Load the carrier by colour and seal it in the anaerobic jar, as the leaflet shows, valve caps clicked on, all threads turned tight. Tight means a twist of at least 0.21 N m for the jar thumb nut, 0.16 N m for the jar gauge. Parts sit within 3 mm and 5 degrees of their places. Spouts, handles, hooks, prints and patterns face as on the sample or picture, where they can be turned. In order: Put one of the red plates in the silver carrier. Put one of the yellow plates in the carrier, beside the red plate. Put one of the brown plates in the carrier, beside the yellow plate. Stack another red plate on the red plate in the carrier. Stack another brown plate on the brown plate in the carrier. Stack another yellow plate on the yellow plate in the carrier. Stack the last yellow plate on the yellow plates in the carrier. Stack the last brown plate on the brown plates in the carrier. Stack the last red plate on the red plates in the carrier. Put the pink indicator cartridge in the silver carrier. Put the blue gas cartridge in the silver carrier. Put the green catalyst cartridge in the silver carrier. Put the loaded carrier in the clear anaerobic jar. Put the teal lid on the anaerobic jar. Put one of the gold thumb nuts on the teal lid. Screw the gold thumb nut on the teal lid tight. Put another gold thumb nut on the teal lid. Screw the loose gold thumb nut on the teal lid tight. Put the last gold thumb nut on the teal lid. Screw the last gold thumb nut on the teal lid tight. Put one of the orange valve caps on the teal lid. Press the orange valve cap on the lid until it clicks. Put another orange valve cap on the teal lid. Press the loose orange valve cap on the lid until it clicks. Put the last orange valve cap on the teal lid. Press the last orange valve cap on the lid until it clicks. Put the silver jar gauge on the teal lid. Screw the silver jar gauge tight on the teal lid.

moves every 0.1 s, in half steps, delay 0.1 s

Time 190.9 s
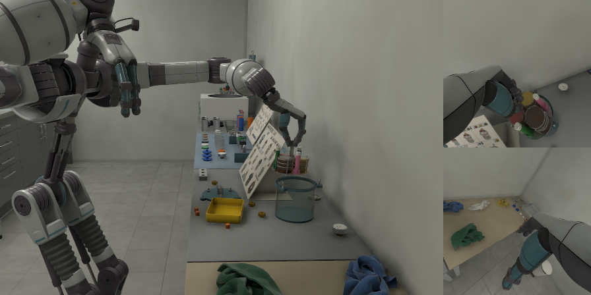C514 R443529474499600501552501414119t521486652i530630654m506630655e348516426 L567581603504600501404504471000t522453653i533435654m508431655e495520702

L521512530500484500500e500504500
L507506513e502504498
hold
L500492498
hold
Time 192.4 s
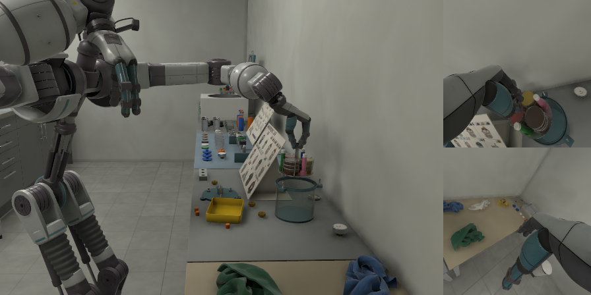C514 R443529474499600500552501414119t521486652i530630654m506630655e348515426 L572585610504600502408505460001t522454653i533435654m509430655e495522702

hold
L497502490502504498500
L496510480502508498500
L494520470504510498500
L493522466504512498500
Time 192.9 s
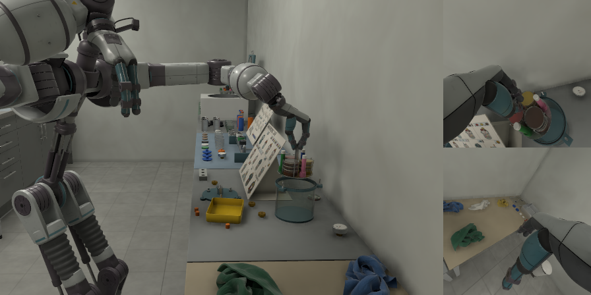C514 R443529474499600500552501414119t521486652i530630654m506630655e348515426 L572586608505600503407506463001t522454653i533435654m509430655e496523701

L494522472504510496500e507504485
L497516482502506498500e505502490
L497506490t497483494i499503499m499513493e502500496
Le500502500
hold
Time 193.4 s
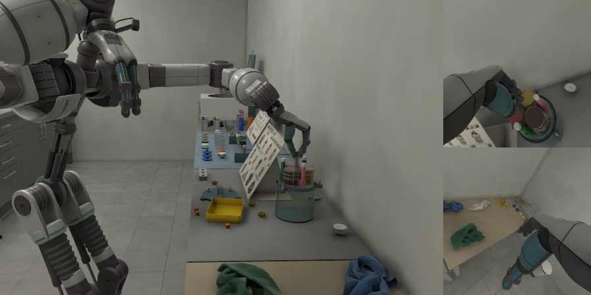C514 R443529474499600500552501414119t521486652i530630654m506630655e348515426 L571592603507600505405508469001t522454653i533435654m509430655e497524698

hold
hold
L500498500
L500504502
L500508502
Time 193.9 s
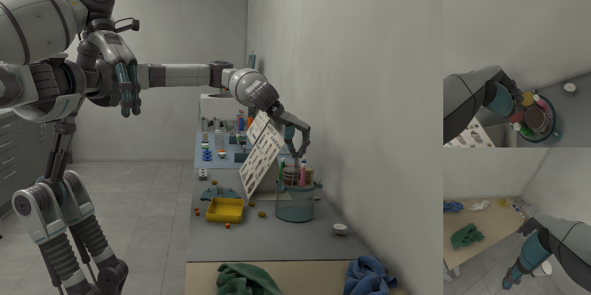C514 R443529474499600500552501414119t521486652i530630654m506630655e348515426 L571592603507600504405508469001t522454653i533435654m509430655e497525698

L498508500
L498506500
L498506500
hold
hold
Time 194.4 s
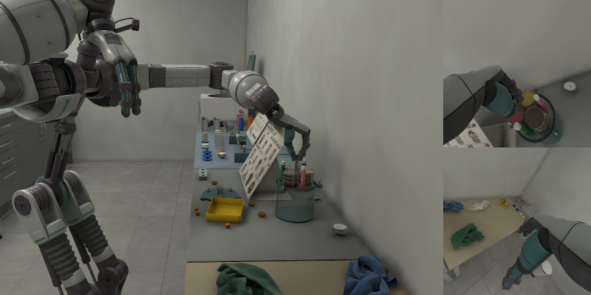C514 R443529474499600500552501414119t521486652i530630654m506630655e348515426 L571595603507600504405508469001t522454653i533435654m509430655e497526698

hold
L500508500
L500524500e502508498
L498540500e502514498
L500542498e502516496
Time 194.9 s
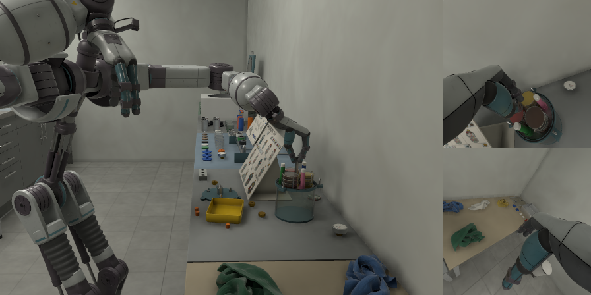C514 R443529474499600501552501414119t521486652i530630654m506630655e348516426 L571599603507600504405508469001t522454653i533435654m509430655e498528697

L498546498e500520498
L498548500t496483494i500502499e500522496
L498550500e502522496
L498546498e502520496
L498550500e502522494
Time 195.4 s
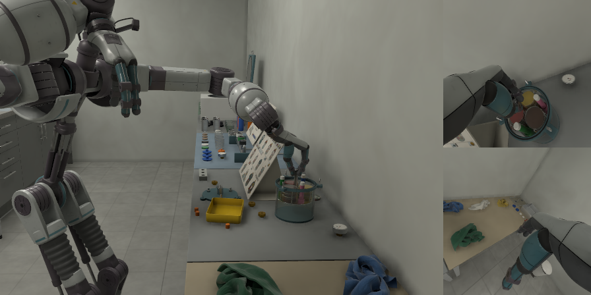C514 R443529474499600500552501414119t521486652i530630654m506630655e348516426 L571612603507600504405508469001t521454653i534435654m509430655e498534696

L500544500m499514492e500520494
L498538500e500518494
L498528500e500514496
L500512500e500506500
Le500500502
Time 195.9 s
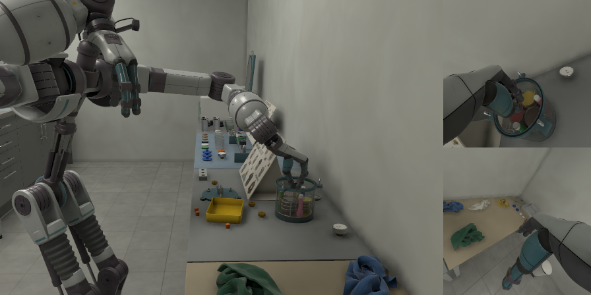C514 R443529474499600500552501414119t521486652i530630654m506630655e348515426 L571622603507600505405508469001t521454653i534435654m510430655e498538694

hold
L498494500
hold
hold
hold
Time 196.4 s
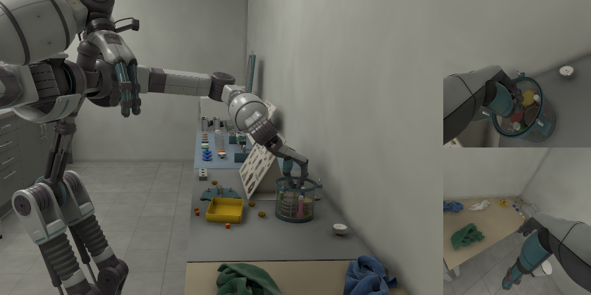C514 R443529474499600500552501414119t521486652i530630654m506630655e348515426 L571623603507600504405508469001t521454653i534435654m510430655e498538694

L500498500500496500500
L500502500500492498500
L500506498500492500500
L500506498500496500500
L500502498
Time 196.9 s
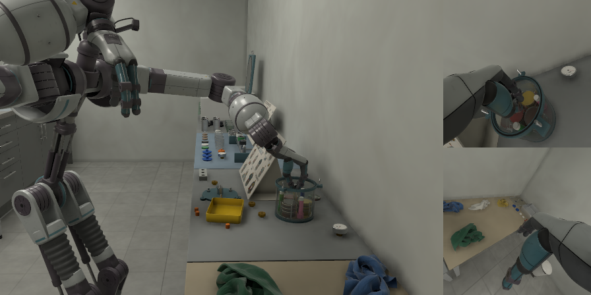C514 R443529474499600500552501414119t521486652i530630654m506630655e348515426 L571625603507600505407508465001t521454653i534435654m510430655e499540693

Li499500500
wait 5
L500496500
hold
hold
hold
hold
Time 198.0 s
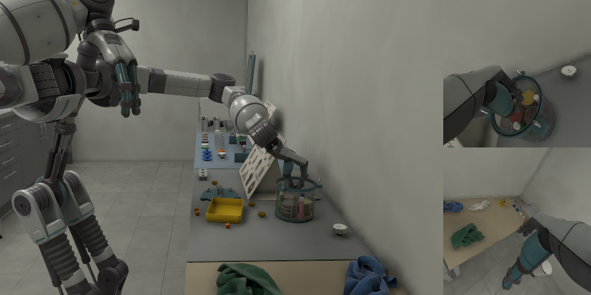C514 R443529474499600500552501414119t521486652i530630654m506630655e348515426 L571625603507600504407508465001t521453653i534435654m510430655e499540693

Lt497484494i500502500m498516492
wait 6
L500500500t498487495i499501499m498513493
Lt499495499i500501500m499505498
Lt500501500i500499500m501500500
Lm501499500
Li500498500
Lt500501499m500499499
Lt500502499i500496500m500498499
Lt500507500i500491500m500494499
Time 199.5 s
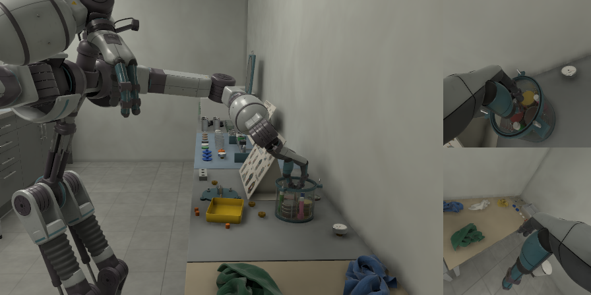C514 R443529474499600500552501414119t521486652i530630654m506630655e348515426 L571625603507600505407508465006t522456653i534433654m510427655e499540693

Lt500509500i500484500m499491499
hold
Lt500503500i500494500m499497500
Li500501500m500501500
hold
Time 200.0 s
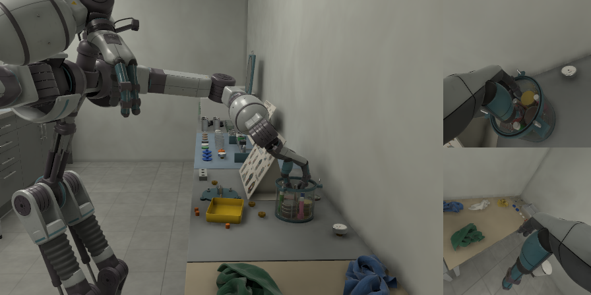C514 R443529474499600500552501414119t521486652i530630654m506630655e348515426 L571625603507600505407508465026t522464653i534418654m509418654e499540693

hold
L500486500
L500468500
L498444500
L492430505t500501500i500499500m500499500e495466516
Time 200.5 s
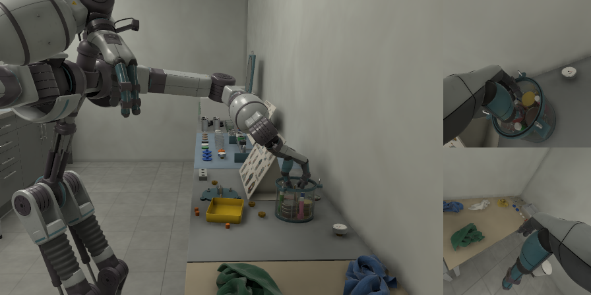C514 R443529474499600500552501414119t521486652i530630654m506630655e348515426 L571620603507600504407508465024t522464653i534420654m509420654e498538694

L472430520500504500500e485462539
L447444538500508502500i500498500m500498500e471468565
L420478555500512502500t500501500e459486582
L411502563498514502500t500502500i500498500e447496591
L405526566498516504500e441506591
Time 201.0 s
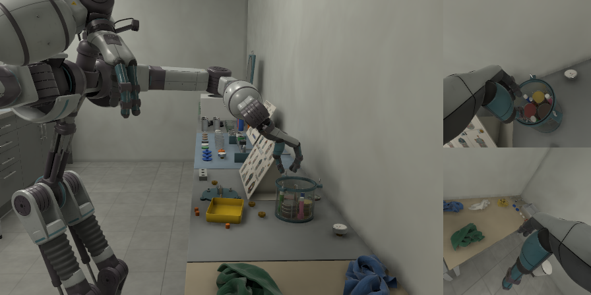C514 R443529474499600501552501414119t521486652i530630654m506630655e348515426 L559607611508600504405508471027t522466653i534418654m509418654e490532710

L407536566498516504500t500502500i500498500m500499500e437510587
L407542562500514504500e436510581
L409540562500514504500t500502500m500498500e434508578
L407542562498514504500e428508576
L407542564498514504500i500498500m500498500e422508577
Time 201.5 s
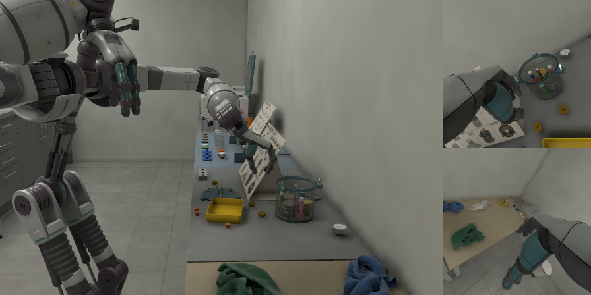C514 R443529474499600501552501414119t521486652i530630654m506630655e348516426 L535617627506600502402506484032t521468653i534416654m509416654e474534731

L409538564498514504500e419504569
L409544562500514504500t500502500m500498500e417504569
L411546561500514502500e415502563
L413548559498514504500i500499500
L422544555498512504500
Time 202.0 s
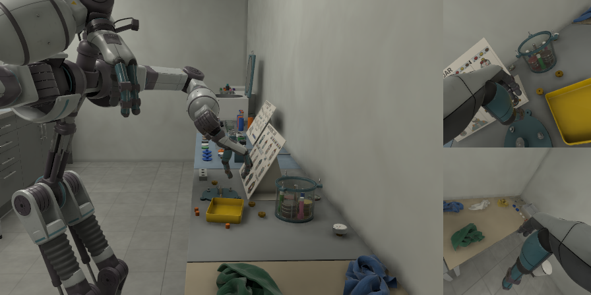C514 R443529474499600501552501414119t521486652i530630654m506630655e348515426 L512627643504600501400504496036t521470653i534414654m509414654e452535748

L432542548498510504500m500499500
L449532534500508502500
L466522523500506502500
L485512509
hold
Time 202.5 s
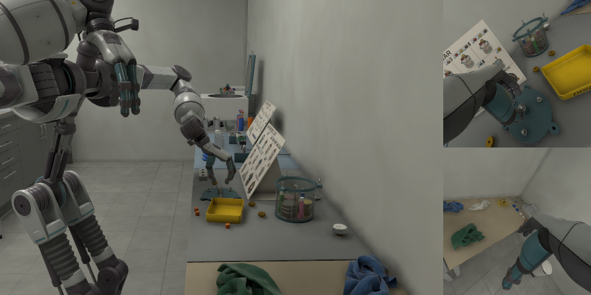C514 R443529474499600501552501414119t521486652i530630654m506630655e348515426 L497636653502600500400502504037t521470653i534413654m509413654e440534755

L502500500500500500500
hold
hold
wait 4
L500502500
hold
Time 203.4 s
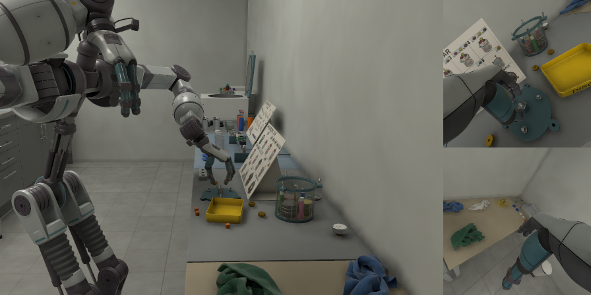C514 R443529474499600500552501414119t521486652i530630654m506630655e348515426 L498636653502600500400502504037t521470653i534413654m509413654e440534755

hold
hold
L502512498
L502524498
L502534498
L500534500
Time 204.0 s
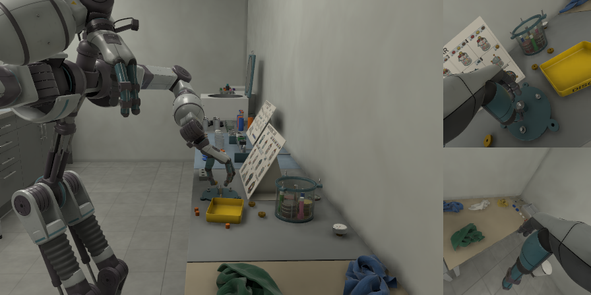C514 R443529474499600500552501414119t521486652i530630654m506630655e348515426 L498639652502600500400502504037t521470653i534413654m509413654e442536754

L500532500
L500524500
L500514500
hold
hold
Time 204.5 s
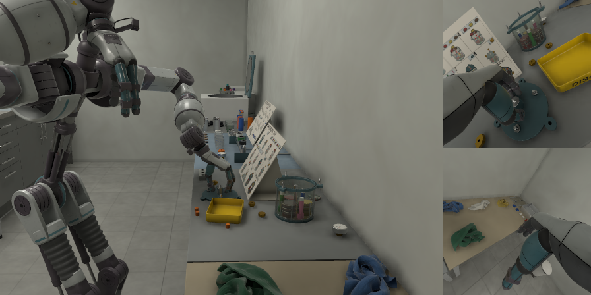C514 R443529474499600500552501414119t521486652i530630654m506630655e348515426 L498645652502600500400502504037t521470653i534413654m509413654e444538753

Lt500499500i500501500m500501500
Lt500496500i500504500m500504500
hold
L500502500t500496500i500504500m500504500
Lt500497500i500504500m500504500
Lt500497500i500504500m500504500
Lt500497500i500504500m500504500
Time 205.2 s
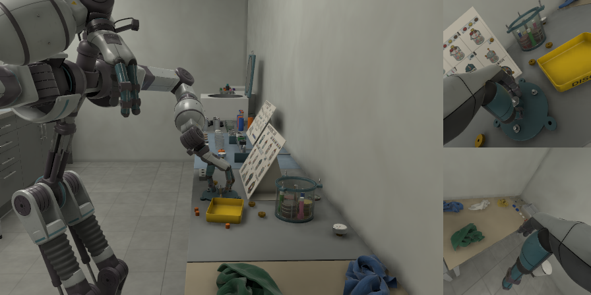C514 R443529474499600500552501414119t521486652i530630654m506630655e348515426 L498646652502600500400502504026t521465653i534419654m509418654e444538752

Lt500497500i500504500m500499500
Lt500497500i500504500
Lt500502500i500504500
Lt500501500i499500500m500501500
Lt501493498i499503499m499504499
